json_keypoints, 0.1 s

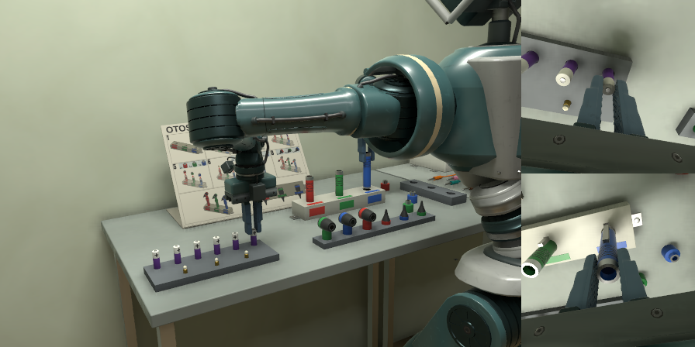R 499 -75 939, 0 0 -100, 0 -100 0, 22. L 355 370 859, 1 0 -100, 1 -100 0, 13. Base. Camera -587 796 1248, 87 -42 -24, -44 -89 -5
{"right": {"points": [499.5, -74.7, 1058.7, 499.2, -54.2, 938.6, 499.4, -95.7, 938.7]}, "left": {"points": [354.1, 370.2, 978.5, 355.2, 353.2, 858.6, 354.9, 386.2, 858.4]}, "base": [0.0, 0.0, 0.000]}

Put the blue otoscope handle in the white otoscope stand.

{"right": {"points": [499.2, -74.5, 1052.7, 499.2, -57.1, 932.6, 499.4, -92.7, 932.7]}, "left": {"points": [354.2, 370.2, 978.4, 355.3, 355.1, 858.5, 355.1, 384.5, 858.4]}, "base": [-0.3, -0.1, 0.000]}
